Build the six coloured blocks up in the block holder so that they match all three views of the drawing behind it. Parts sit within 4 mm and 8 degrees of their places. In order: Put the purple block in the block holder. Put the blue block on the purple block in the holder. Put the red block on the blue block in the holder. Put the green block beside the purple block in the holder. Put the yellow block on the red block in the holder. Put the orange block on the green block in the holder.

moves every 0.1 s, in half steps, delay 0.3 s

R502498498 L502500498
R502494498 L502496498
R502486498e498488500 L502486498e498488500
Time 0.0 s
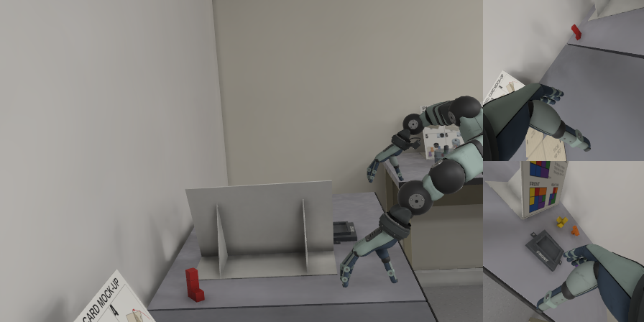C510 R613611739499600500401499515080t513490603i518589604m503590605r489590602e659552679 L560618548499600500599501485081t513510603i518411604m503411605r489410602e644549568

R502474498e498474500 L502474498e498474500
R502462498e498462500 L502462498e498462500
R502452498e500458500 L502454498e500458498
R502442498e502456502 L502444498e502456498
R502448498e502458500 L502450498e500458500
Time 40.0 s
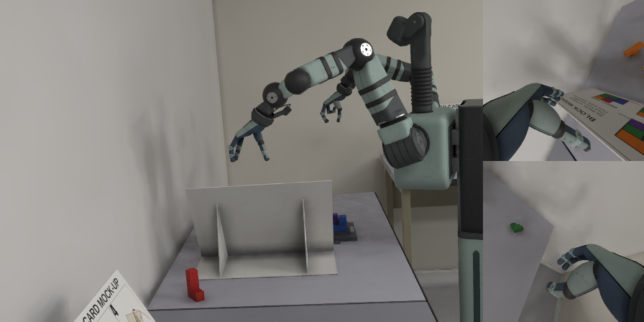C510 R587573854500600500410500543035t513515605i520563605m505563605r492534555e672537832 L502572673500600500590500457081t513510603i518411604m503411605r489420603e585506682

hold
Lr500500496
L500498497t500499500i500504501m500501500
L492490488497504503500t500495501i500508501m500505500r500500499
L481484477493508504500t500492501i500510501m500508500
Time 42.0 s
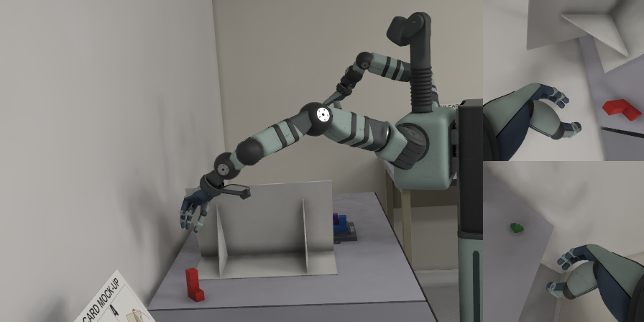C510 R587573854500600500409500543035t513515605i520563605m505563605r492534555e672537832 L459611633462588472558500418041t513487604i520434606m505434605r492466555e548545649

L503540500
L504520502
L504512502
L503506500
hold
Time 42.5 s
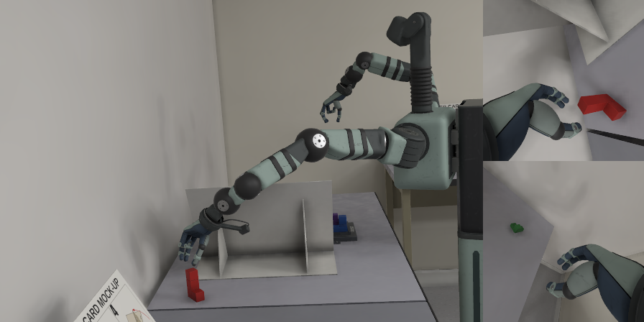C510 R587573854501600500409500543035t513515605i520563605m505563605r492534555e672537832 L456630631459587472556500417041t513488604i520434606m505434605r492466555e545562645

hold
hold
L504508507498504501500
L504518515500506503500
L503530513
L502536506
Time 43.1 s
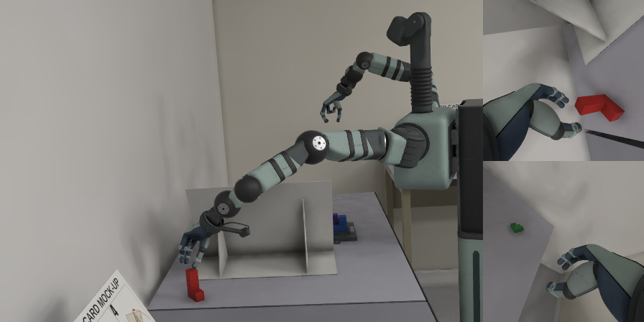C510 R587573854500600500410500543035t513515605i520563605m505563605r492534555e672537832 L456631631459587472555500417041t513488604i520434606m505434605r492466555e545564645

L503532500
L503520497500500500500
L503508500
hold
hold
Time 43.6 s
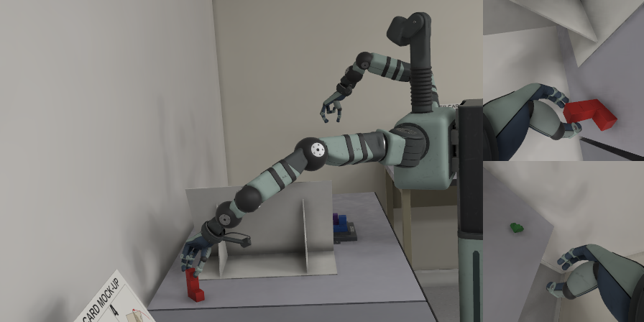C510 R587573854501600500410500543035t513515605i520563605m505563605r492534555e672537832 L457639633457586473553500415041t513488604i520434606m505434605r492466555e544568645

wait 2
Lt500498500i500502500m500502500
Lt500494500i500505500m500505500
Li500505500m500505500
Li500506500m500505500
Lt500496500i500506500m500505500
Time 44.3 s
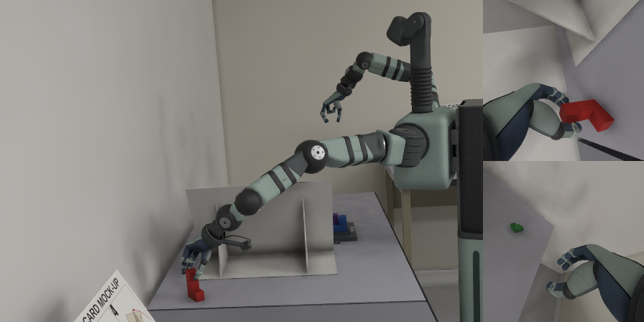C510 R587573854500600500410500543035t513515605i520563605m505563605r492534555e672537832 L457640633457586473553500415040t513487604i520434606m505434605r492466555e544570645

Li500506500m500505500
Lt500496500i500506500m500505500
Lt500496500i500506500m500505500
Lt500501500i500501500m500503500
Lt500494499i500503499m500502499
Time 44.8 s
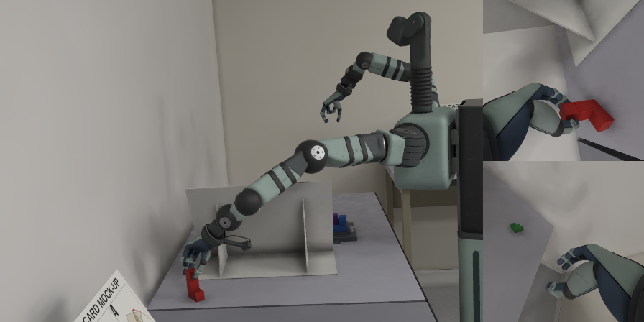C510 R587573854501600500410500543035t513515605i520563605m505563605r492534555e672537832 L457640633457586473553500415025t513481604i520444606m505443605r492466555e544570645

Lt501488497i499505498m500504498r500500498
Lt501483495i499507497m500505497
L503494500t501485496r500500497
L503474500t501485496i499509497m500507497
L503448500i499509498r500500498
L505416503500502500500r500500498
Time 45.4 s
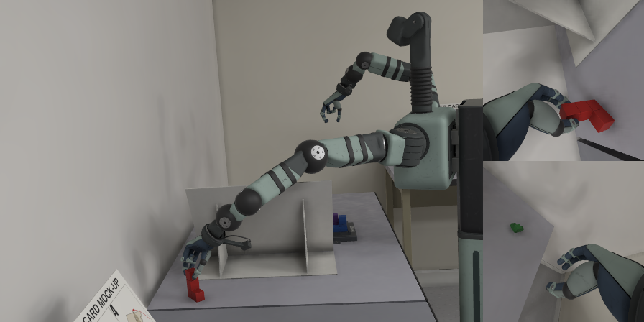C510 R587573854501600500410500543035t513515605i520563605m505563605r492534555e672537832 L457640633457586473553500415021t513479604i520446605m505445605r492466554e544570645

L508388506
L511372509500504500500m499507498r500500498
L515368511500506500500
L519368513500510500500r500499498
L523368517500512500500
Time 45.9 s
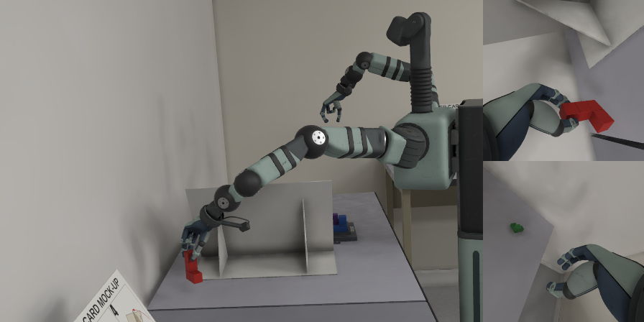C510 R587573854501600501410500543035t513515605i520563605m505563605r492534555e672537832 L457624634457586474553500415021t513479604i520446606m506445605r492466551e545557647

L529370525500516500500
L538374533500520500500r500499499
L550384544500528500500
L561394553500534500500
L574414566502540499500e544448496
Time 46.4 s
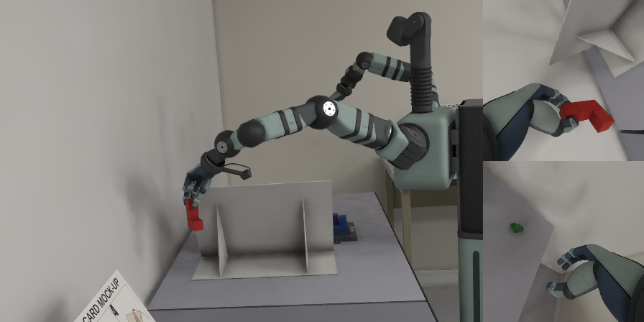C510 R587573854501600500410500543035t513515605i520563605m505563605r492534555e672537832 L463586639454586479542501409021t513479604i520446606m505445605r492465548e554536646

L586434576502548499500e552442500
L595460584500554500500e554446504
L598480587500554500500e551454507
L599492589502556499500e549462505
L600494590502558499500e541468505
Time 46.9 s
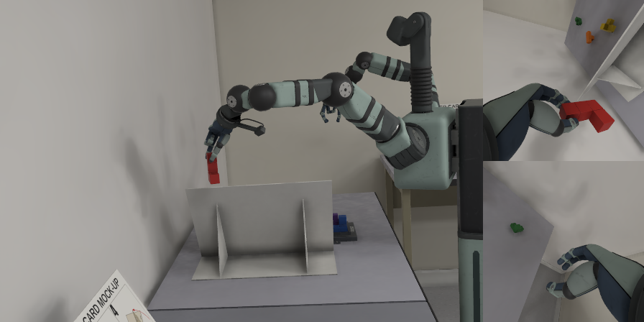C510 R587573854501600501410500543035t513515605i520563605m505563605r492534555e672537832 L479564654450586494513501401021t513479604i520446606m505445605r492464548e564525646

L599496589499558498500e536474506
L599498589499556498500e531480505
L599498589502556499500e525486505
L599496589502558499500e516488510
L597496586502556499500e507488518
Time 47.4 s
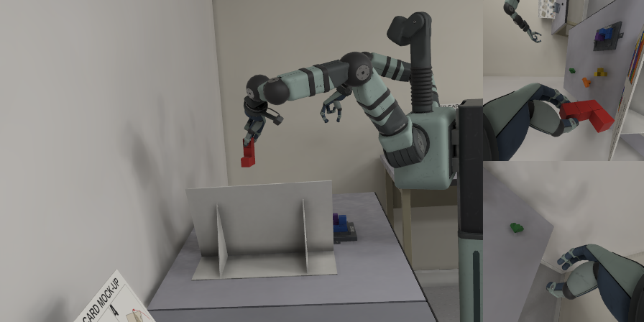C510 R587573854501600500410500543035t513515605i520563605m505563605r492534555e672537832 L505560678453586519462500407021t513479604i520446606m505445605r492464548e577514648

L595496587502556499500e503490521
L595498587502556499500e499496517
L595500587500556500500e496500511
L594512586500554500500e490500516
L593530581500552500500e486498533
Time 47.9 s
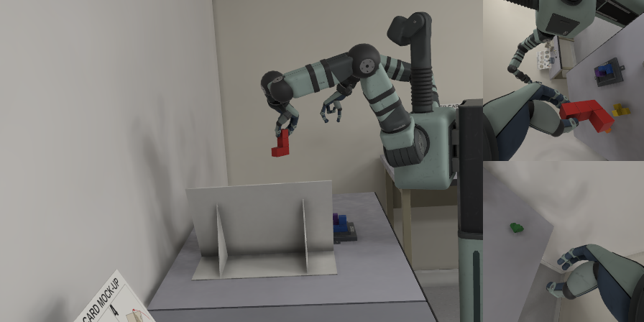C510 R587573854500600500410500543035t513515605i520563605m505563605r492534555e672537832 L531560702469586540421500438021t513479604i520446606m505445605r492464548e582509652

L583556573502548499500e486492564
L573578567502542499500e487492590
L559598554502534499500
L548612541500528500500
L533620527500520500500
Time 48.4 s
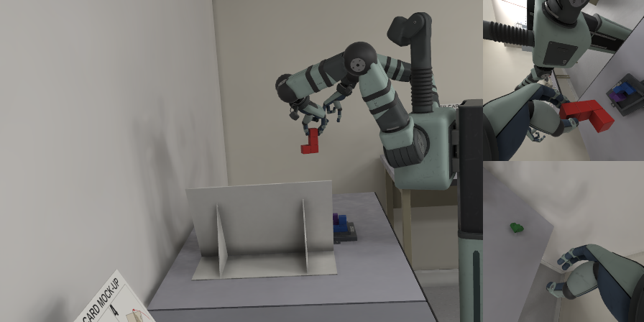C510 R587573854500600500410500543035t513515605i520563605m505563605r492534555e672537832 L556567726491587549401500483021t513479604i520446606m505445605r492464548e581508661

L524624519501512502500
L516622510501508502500
L510612502
L504582499500502500500
L503552497
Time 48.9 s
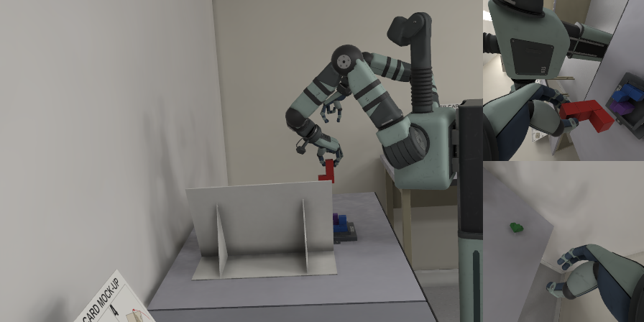C510 R587573854500600500410500543035t513515605i520563605m505563605r492534555e672537832 L567597737504587550400500506021t513479604i520446606m505445605r492464548e577511688

L502530499
L503518497
L502508496
hold
L500500497
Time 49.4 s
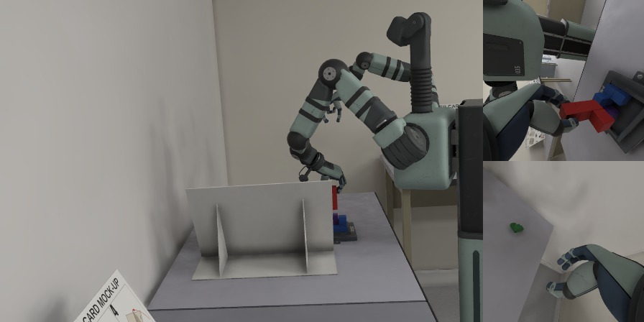C510 R587573854500600500410500543035t513515605i520563605m505563605r492534555e672537832 L569617738505587549400500509021t513479604i520446606m505445605r492464548e570520699

hold
hold
hold
L500498497
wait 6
L497502497503502497500
L494508500503502495500
L497518500
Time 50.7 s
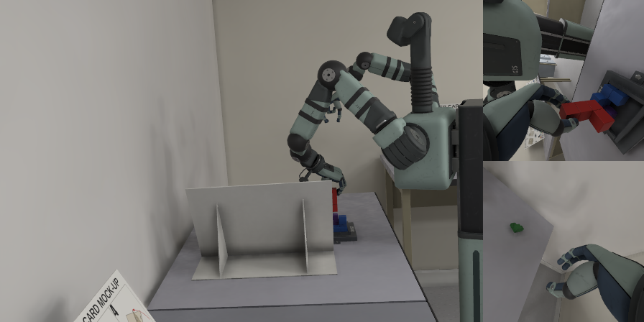C510 R587573854500600500410500543035t513515605i520563605m505563605r492534555e672537832 L569619738505587549400500509021t513479604i520446606m505445605r492464548e569521700

L500524500502500499500
L502524499t502486496i499509497r500499499
L502520499
L503526500
L503534503
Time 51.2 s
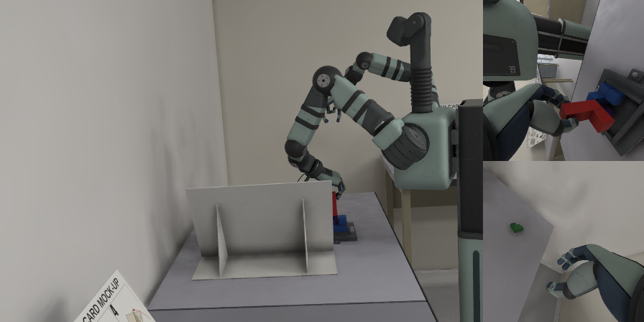C510 R587573854501600500409500543035t513515605i520563605m505563605r492534555e672537832 L568623738508586551401503510021t513479604i520446606m505445605r492464548e565524700

L500532503
L500522500
L505516496
L509518492
L508520494
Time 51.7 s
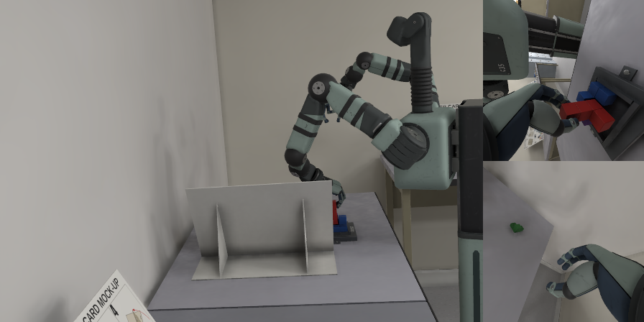C510 R587573854500600500410500543035t513515605i520563605m505563605r492534555e672537832 L568630740507586551401503510021t514479604i520447605m505446605r492463547e562530704

L503518495
L500516497
L499512498
L500506497
L500502497
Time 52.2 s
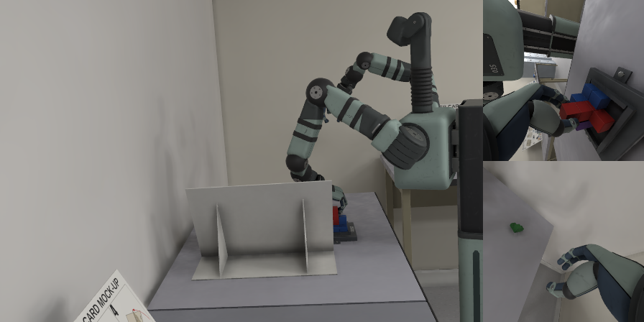C510 R587573854500600500410500543035t513515605i520563605m505563605r492534555e672537832 L569635739507586551401503510021t514479604i520447605m505446605r492463547e560533705

hold
hold
Rt500498500i499501500m500502500 Lt501489497i499506498m500505498
Rt500497500i499503500m500503500 Lt500496499i500502499m500502499
Lt500501500i500499500m500499500
hold
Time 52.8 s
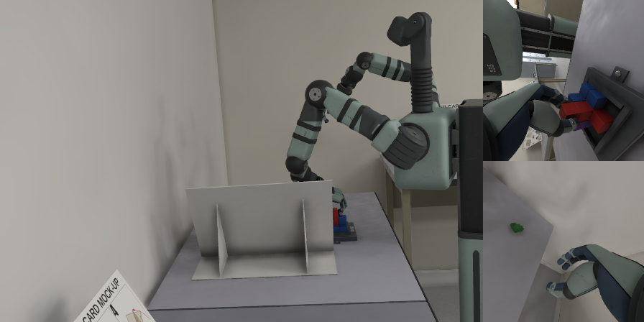C510 R587573854500600500410500543035t513515605i520563605m505563605r492534555e672537832 L569637739507586551401503510021t513479604i520447605m505446605r492463547e559534706

Lt500501500i500499500m500499500
Li500498500m500499500
Lt500503500i500496500m500497500
Lt500506500i500490500m500493500r500501502
Lt500505500i500489500r500502505
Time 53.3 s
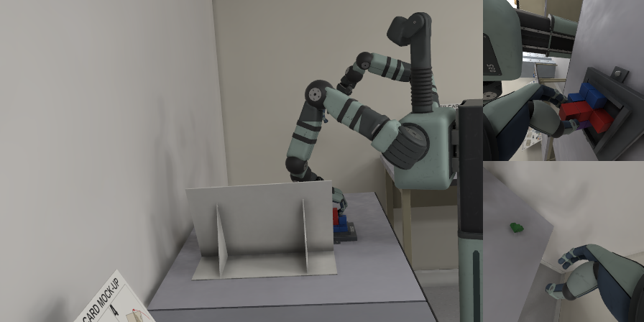C510 R587573854500600500410500543041t513513605i519566605m505566605r492534555e672537832 L569637739507586551401503510024t513482604i520446605m505444605r492463547e559534706

Lt500501500i500490500r500502505
Lm500498500r500501505
Lt500498500r500501504
R499500496500502500500 L503494497i500502500
R488508492498510501500 L502476496500498500500i500504500
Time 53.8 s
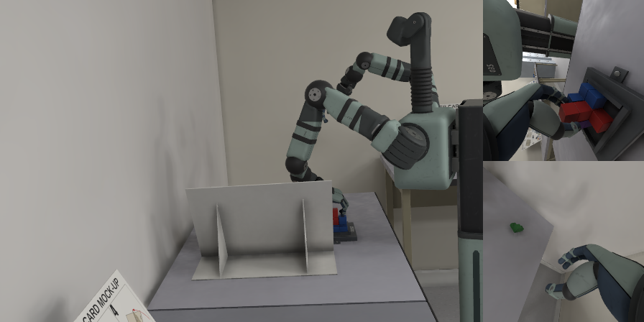C510 R587573854500600500410500543041t513513605i519566605m505566605r492534555e672537832 L569637739507586551401503510038t513486604i520434605m505437605r492466552e559535706

R474520488495520504500 L498454494500496500500r500500501
R453538482491534505500 L487426485497484500500
R437554475488548508500 L478406474494472500500
R427562470489554512500 L469406463492458499500
R424564470490558513500 L461418454490448501500
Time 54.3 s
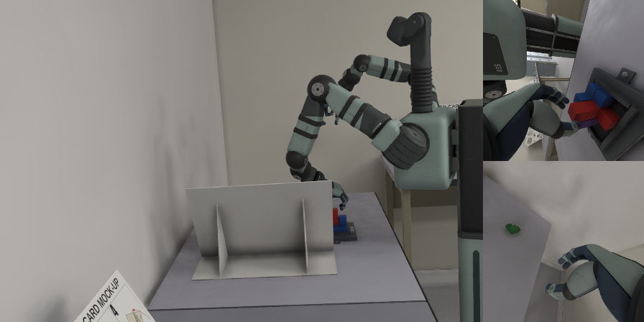C510 R583576853499600498415500552041t513513605i519566605m505566605r492534555e670536832 L568630738506586551400503507036t513485604i520436605m505437605r492466555e561531704

R423564471492560515500 L457436453490444498500
R423564471492558515500 L457452453489444496500
R422566470493558516500 L456462454488442495500
R423566471494560518500 L455466454490442495500
R424564470498560520500 L455470454492444494500
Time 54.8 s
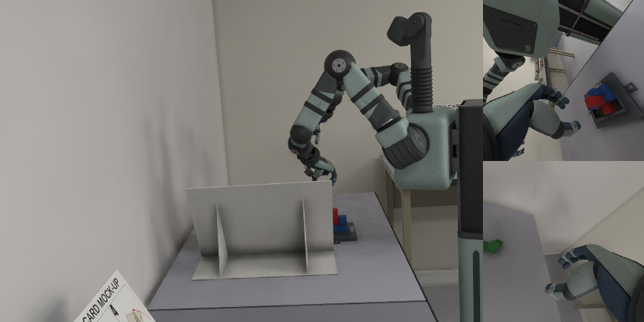C510 R563593846485599492451500587041t513513605i519566605m505566605r492534555e650532830 L558609728486590541407502464036t513484604i520437605m505437605r492466555e573513686

R423566468500558518500 L455468454491444492500
R423568468501558520500 L454468452491442492500
R424568470503558519500e374562405 L454470455494444492500
R431564472506554516500e387568389 L459472461495448491500e519492494
R440556475507546515500e406584386 L463474463496454493500e514494517
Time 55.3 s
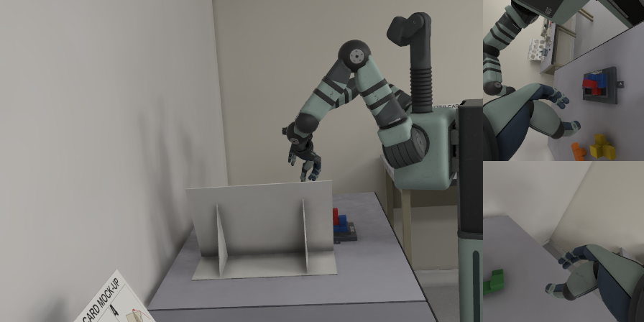C510 R538614837465594503508500600041t513513605i519566605m505566605r492534555e610540814 L544599713474595520443502418036t513484604i520437605m505437605r492466555e583506673

R451550479506540513500e428596396 L470478468496460493500e509498529
R466536484503526510500e454584421 L478482477498470494500e502500527
R479526491502516506500e472572442 L483486483497476497500e498502523
R486520496503512503500e480572452 L486488486499480498500e497502518
R491524502503514503500e486584449 L487488485500480497500e494502518
